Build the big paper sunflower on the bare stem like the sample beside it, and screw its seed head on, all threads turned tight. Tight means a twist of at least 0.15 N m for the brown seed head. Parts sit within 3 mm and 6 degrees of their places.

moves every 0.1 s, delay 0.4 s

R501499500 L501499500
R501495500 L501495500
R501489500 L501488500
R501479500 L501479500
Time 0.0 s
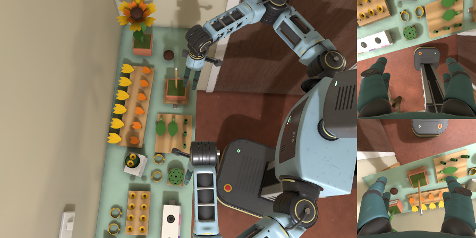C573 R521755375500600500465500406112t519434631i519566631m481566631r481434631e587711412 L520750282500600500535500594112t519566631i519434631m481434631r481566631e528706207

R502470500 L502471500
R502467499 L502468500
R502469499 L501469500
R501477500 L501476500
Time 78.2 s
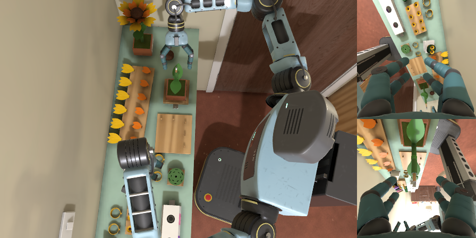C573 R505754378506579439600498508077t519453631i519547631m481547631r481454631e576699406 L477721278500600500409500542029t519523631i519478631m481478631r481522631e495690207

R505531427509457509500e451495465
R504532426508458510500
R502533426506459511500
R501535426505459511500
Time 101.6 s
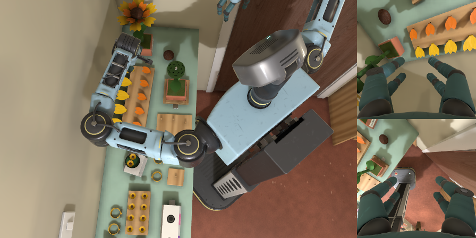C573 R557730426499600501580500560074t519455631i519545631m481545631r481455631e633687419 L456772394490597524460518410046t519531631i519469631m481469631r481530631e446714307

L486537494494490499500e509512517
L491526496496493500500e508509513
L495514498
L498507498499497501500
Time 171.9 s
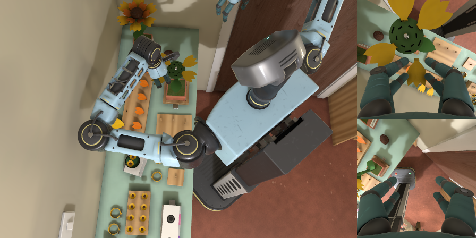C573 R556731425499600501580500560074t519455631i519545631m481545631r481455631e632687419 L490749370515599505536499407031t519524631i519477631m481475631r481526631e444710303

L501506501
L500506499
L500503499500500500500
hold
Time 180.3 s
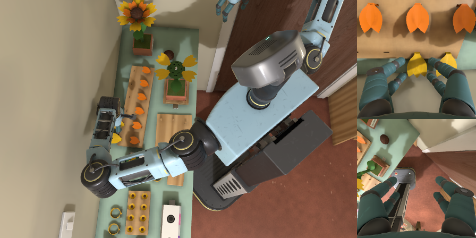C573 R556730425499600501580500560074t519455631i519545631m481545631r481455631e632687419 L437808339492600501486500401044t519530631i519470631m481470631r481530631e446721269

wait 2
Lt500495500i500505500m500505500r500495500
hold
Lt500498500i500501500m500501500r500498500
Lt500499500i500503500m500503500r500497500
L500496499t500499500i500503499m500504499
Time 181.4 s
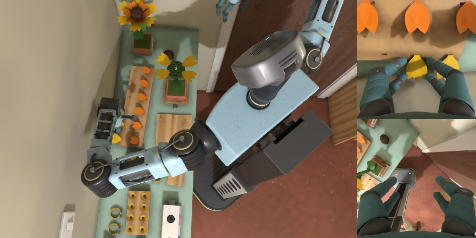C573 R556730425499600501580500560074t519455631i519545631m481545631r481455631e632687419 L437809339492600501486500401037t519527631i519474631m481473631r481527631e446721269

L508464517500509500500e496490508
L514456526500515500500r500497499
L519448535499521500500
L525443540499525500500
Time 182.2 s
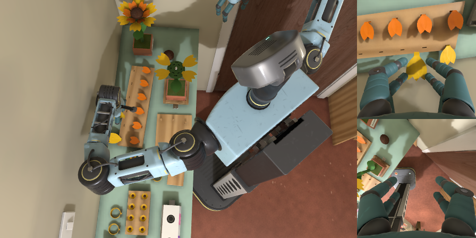C573 R556730425499600501580500560074t519455631i519545631m481545631r481455631e632687419 L442789349492600502468500405034t519525631i519475631m481474631r481526631e444717274

L541447544500527500500e501486553
L545449543500527500500e504482554
L548452542500528500500m500503499
L553456539500530499500r500497499
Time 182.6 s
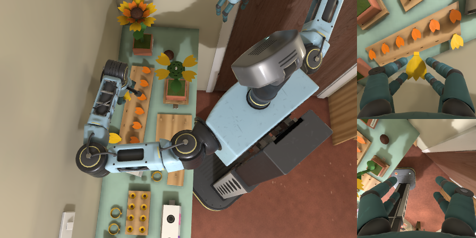C573 R556730425499600501580500560074t519455631i519545631m481545631r481455631e632687419 L452770364494600504441500419034t519525631i519475631m481474632r481525631e442714288

L556459537500532499500
L560465533500534499500m500503500
L563473529500537499500
L562484523500537499500
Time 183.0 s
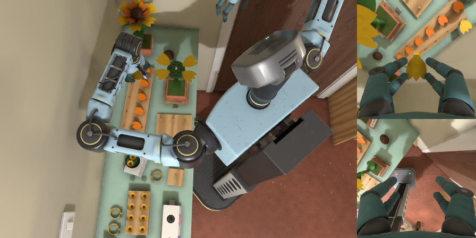C573 R556731425499600501580500560074t519455631i519545631m481545631r481455631e632687419 L470752380496600505416499445034t519525631i519475631m481474631r481525631e445708306

L557494516500534500500e521494534
L547504509501526500500m500504499
L534511503501516500500
L522515499500508499500
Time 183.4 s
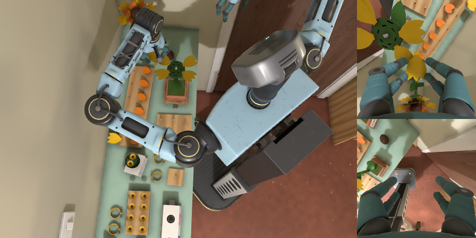C573 R556731425499600501580500560074t519455631i519545631m481545631r481455631e632687419 L487742389498600506402500478034t519525631i519475631m481474631r481525631e452704323

L511514498
L504511498
hold
L499503499
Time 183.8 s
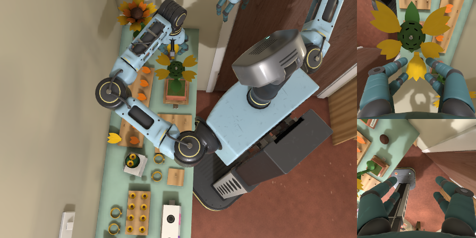C573 R556731426499600501580500560074t519455631i519545631m481545631r481455631e632687419 L503744392500600506400499507034t519525631i519475631m481475631r481525631e457704330

hold
hold
L500500498
hold
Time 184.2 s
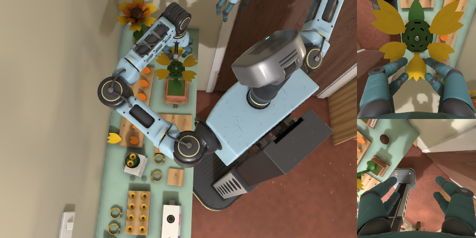C573 R556731426499600501580500560074t519455631i519545631m481545631r481455631e632687419 L505747392500600506400500508034t519525631i519475631m481475631r481525631e457705330

hold
hold
Lr500496499
hold
L499499498
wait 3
L500500498
L499501498
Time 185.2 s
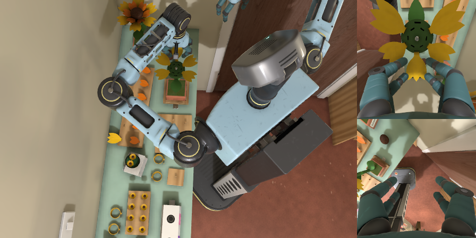C573 R556731426499600501580500560074t519455631i519545631m481545631r481455631e632687419 L504747392500600506400500508034t519525631i519475631m481475631r481525631e457706330

L499502498
L499503498
L500504498
L500505498
L501506498501500502500
L501507498502500503500
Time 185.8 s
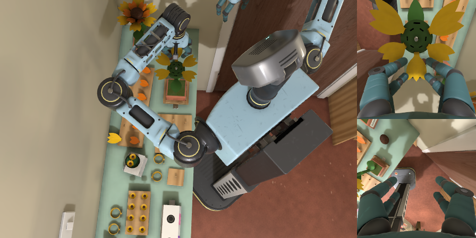C573 R556731425499600501580500560074t519455631i519545631m481545631r481455631e632687419 L504748392501600506400500508034t519525631i519475631m481475631r481525631e457706330

L501507498
L500506498m500503500
L500504498r500497500
L500503498
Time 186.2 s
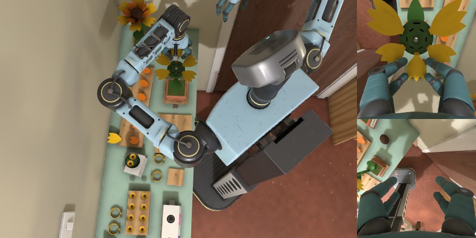C573 R556731425499600501580500560074t519455631i519545631m481545631r481455631e632687419 L504750392500600506400499508034t519525631i519475631m481475631r481525631e457707330

L500501498
hold
hold
Lm500503499
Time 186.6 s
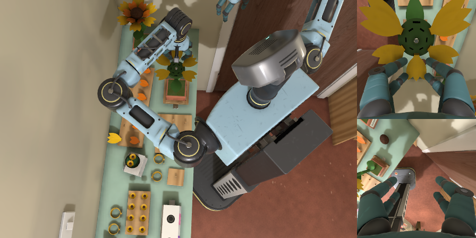C573 R556731425499600501580500560074t519455631i519545631m481545631r481455631e632687419 L504752392498600507400497508034t519525631i519475631m481475631r481525631e457707330

hold
hold
Lt500503500i500497500m500499499r500501499
hold
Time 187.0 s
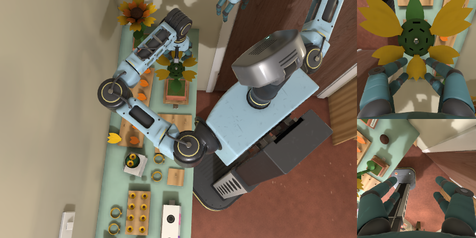C573 R556731425499600501580500560074t519455631i519545631m481545631r481455631e632687419 L504752392498600507400497508034t519525631i519475631m481475631r481525631e457707329

Lm500498499r500502499
hold
L500495499m500498500r500502500
L500486499
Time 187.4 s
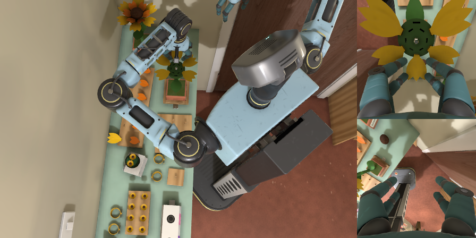C573 R556731425499600501580500560074t519455631i519545631m481545631r481455631e632687419 L504752392498600507400497508038t519527631i519473631m481474631r481526631e457707329

L497472497500498500500m500499501
L492460494500496500500
L484449487500490500500e494474489
L473443479500482500500e490461478
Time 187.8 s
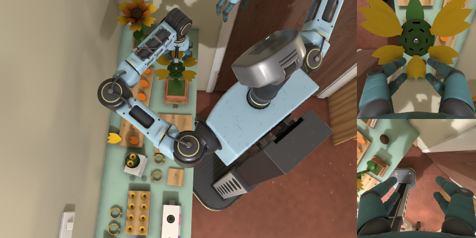C573 R556731425499600501580500560074t519455631i519545631m481545631r481455631e632687419 L504751392498600507400498508040t519528631i519472631m481472630r481528631e457707330

L462443471500474500500e486452464
L453447464500467499500e483458453
L448459458500464499500e483466446
L447474455500464499500e483482444
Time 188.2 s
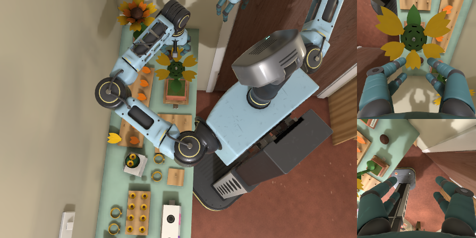C573 R556731426499600501580500560074t519455631i519545631m481545631r481455631e632687419 L500736389497600507400497498040t519528631i519472631m481472631r481528631e455699327

L447494453500464500500e483497443
L449513452499465500500e484510442
L452531452499466500500e486519441
L456546453499467499500
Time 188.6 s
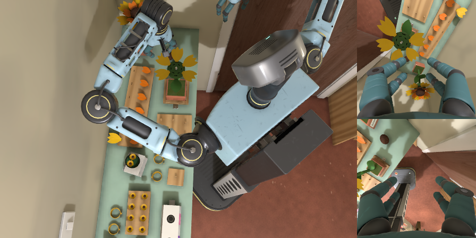C573 R556730425499600501580500560074t519455631i519545631m481545631r481455631e632687419 L484721377496600507408499461040t519528631i519472631m481472631r481528631e449687310

L462557455500469500500
L467564458500472500500
L471568461500474500500
L474571464500476500500
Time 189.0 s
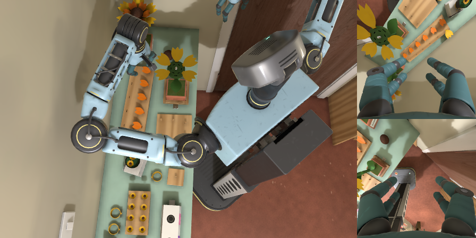C573 R556731425499600501580500560074t519455631i519545631m481545631r481455631e632687419 L467728362494600505429499429040t519528631i519472631m481472631r481528631e444692290

L477572465500477500500
L478573466500479501500
L478573466500481501500
L478573466500483501500
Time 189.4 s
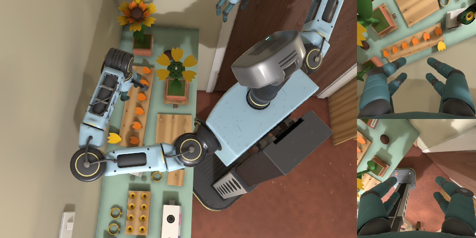C573 R556730425499600501580500560074t519455631i519545631m481545631r481455631e632687419 L456751350494600503455500411040t519528631i519472631m481472631r481528631e444702273

L477571465500486500500
L476568465500490500500
L475560466500494501500
L476550469500497501500
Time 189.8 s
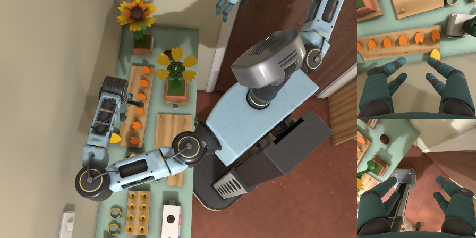C573 R556730425499600501580500560074t519455631i519545631m481545631r481455631e632687419 L448775339493600502477500403040t519528631i519472631m481472631r481528631e446709262

L479536474
L483523480
L489513486
L494507492
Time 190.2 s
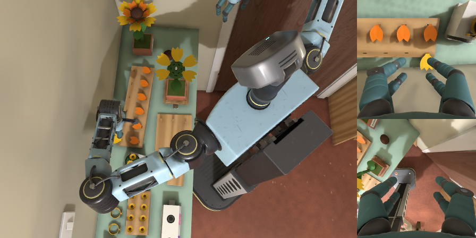C573 R556730425499600501580500560074t519455631i519545631m481545631r481455631e632687419 L439798327493600501486500401040t519528631i519472631m481472631r481528631e449712257

L497503496
hold
hold
hold
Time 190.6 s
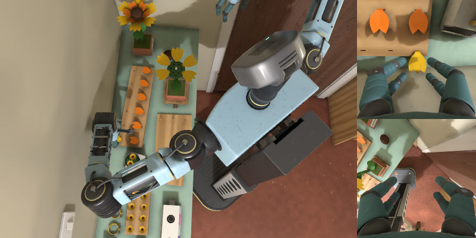C573 R556730425499600501580500560074t519455631i519545631m481545631r481455631e632687419 L435803322493600501486500401040t519528631i519472631m481472631r481528631e450712255

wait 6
L502499501
hold
hold
hold
hold
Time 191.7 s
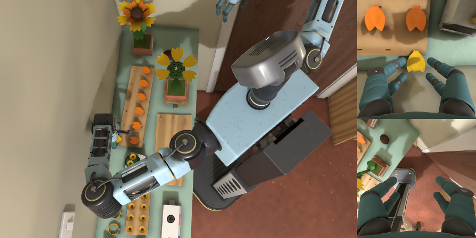C573 R556730425499600501580500560074t519455631i519545631m481545631r481455631e632687419 L435803322492600501486500401040t519528631i519472631m481472631r481528631e450712255

L501506500t500502500i500497500m500498500r500502500
L502511500
L502515500
L501515500
L501511500
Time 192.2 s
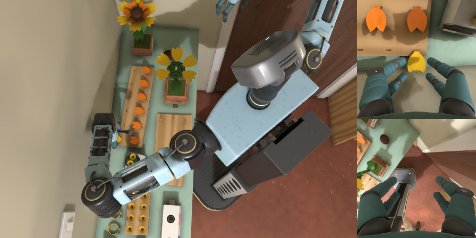C573 R556730425499600501580500560074t519455631i519545631m481545631r481455631e632687419 L435803323492600501486500401041t519529631i519472631m481472631r481529631e450712255

hold
L501502499
hold
hold
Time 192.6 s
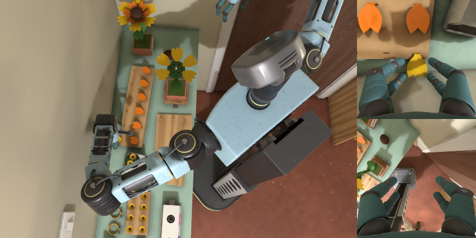C573 R556730425499600501580500560074t519455631i519545631m481545631r481455631e632687419 L435808323493600501486500401045t519530631i519470631m481470631r481530631e449714258

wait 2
L500500499t500495500i500504500m500505500r500496500
hold
L500500498i500504500r500496500
Lm500503499
hold
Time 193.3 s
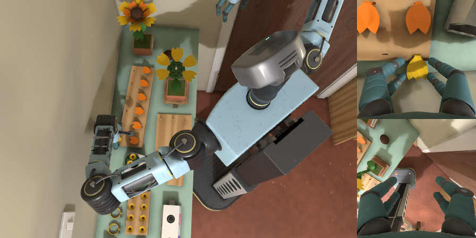C573 R556730425499600501580500560074t519455631i519545631m481545631r481455631e632687419 L435809323492600501486500401043t519529631i519470631m481471631r481529631e449714258

L501498500
L501493500m500502500
L500487500
L500479500501499500500
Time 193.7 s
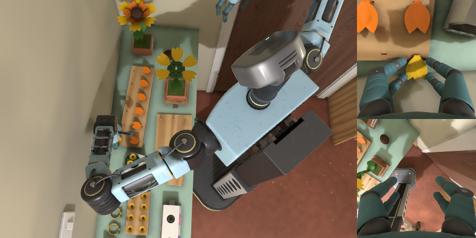C573 R556730425499600501580500560074t519455631i519545631m481545631r481455631e632687419 L435809323493600501486500401036t519525631i519474631m481474631r481527631e449714258

L502473502500498500500
L506462507500494500500
L510452512500490500500
L515440518500484500500
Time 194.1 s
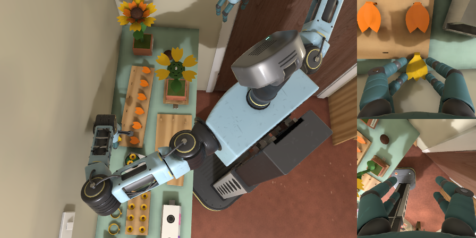C573 R556730425499600501580500560074t519455631i519545631m481545631r481455631e632687419 L435806323492600501486500401036t519525631i519474631m481474631r481527631e449713256

L519433522500480500500
L523429525500477500500
Re499499500 L527429526500476500500e490488519
L529429527500475500500
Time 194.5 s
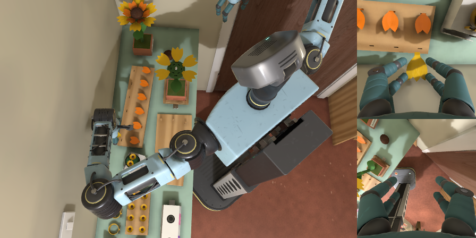C573 R556730425499600501580500560074t519455631i519545631m481545631r481455631e632687419 L437791326492600501496500400036t519525631i519474631m481475631r481527631e450711254

L532431528499475499500
L535433528499474499500
L538436530500474499500
L542439531500473499500
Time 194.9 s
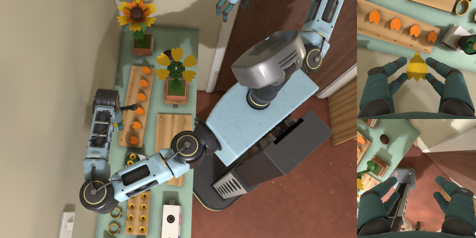C573 R556730425499600501580500560074t519455631i519545631m481545631r481455631e632687419 L445768334492600499522501403036t519525631i519474631m481475631r481527631e448708258

L546443532500472499500
L551450532500470499500e496472557
L555458533500467500500
L559470532500465500500
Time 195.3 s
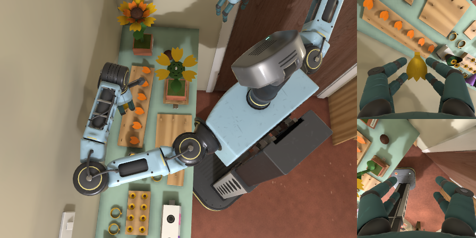C573 R556731425499600501580500560074t519455631i519545631m481545631r481455631e632687419 L457747344493600497550500413036t519525631i519474631m481475631r481527631e444702272

L561483530500462499500
L561499527501461499500
L558513523501460499500e513488546
L551526517501465499500
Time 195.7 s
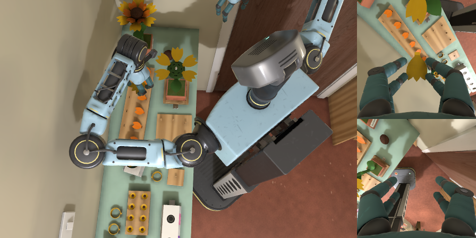C573 R556730425499600501580500560074t519455631i519545631m481545631r481455631e632687419 L474732354495600494577500436036t519525631i519474631m481475631r481527631e444693291

L543533512501471499500
L532533507501481499500
L521530504501489499500
L511524501501495499500
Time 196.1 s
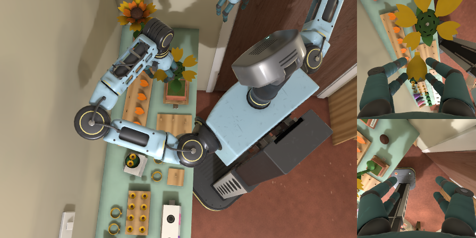C573 R556731425499600501580500560074t519455631i519545631m481545631r481455631e632687419 L493734363498600493597501475036t519525631i519474631m481475631r481527631e448688306

L505517500
L502510498
L501505499
hold
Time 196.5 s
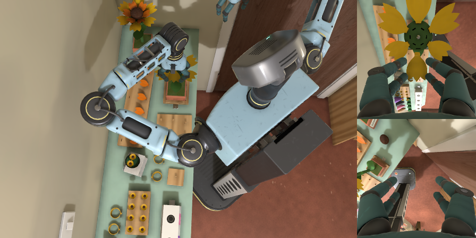C573 R556731426499600501580500560074t519455631i519545631m481545631r481455631e632687419 L502744365499600493600500492036t519525631i519474631m481475631r481527631e449690313

L500501499
hold
hold
hold
